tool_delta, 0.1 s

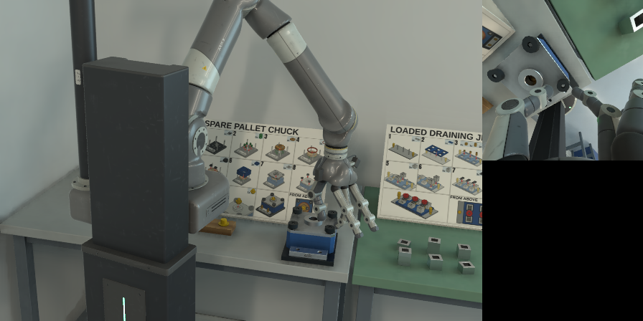R 259 708 1533, 0 100 0, 64 0 -77, 34, tips 0 -30 176, 30 123 158, 0 27 178, -30 123 158. Base. Camera 1575, 1 34 94, 100 -3 0

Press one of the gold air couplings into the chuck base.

R488474485499500499499t500501500i500502499m500500500r500502499 B500500500
